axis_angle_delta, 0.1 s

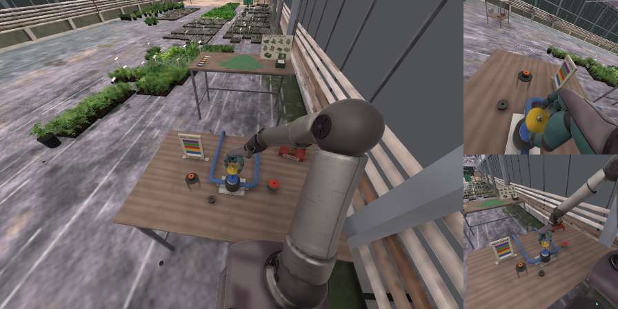R 467 192 167, -25 11 -96, 41 91 0, 31, tips 16 15 124, 15 77 125, 6 45 63, -10 43 56, -22 42 50. Base. Camera 20 160 777, 66 5 -75, 8 -100 0

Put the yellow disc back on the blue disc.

position: 0.0 0.0 -4.5; rotation: -0.54 -0.78 -0.32 0.1; gripper: 1.6; thumb: 0.1 1.9 -0.3; index: 0.2 -1.7 -0.3; middle: 0.0 0.0 0.0; ring: 0.0 -0.1 0.0; little: 0.1 0.0 0.0
base: 0.0 0.0 0.0
